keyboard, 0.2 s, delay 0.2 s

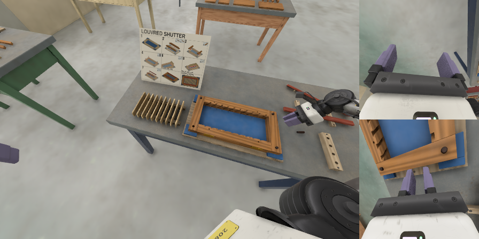R 538 516 291, -55 84 -4, 35 27 90, 21. L -457 298 42, 0 100 0, 84 0 55, 94. Base. Head -33 60. Camera 589, 0 87 50, 100 0 0

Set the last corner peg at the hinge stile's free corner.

R> d32 f1 s6 i3 q4 j6
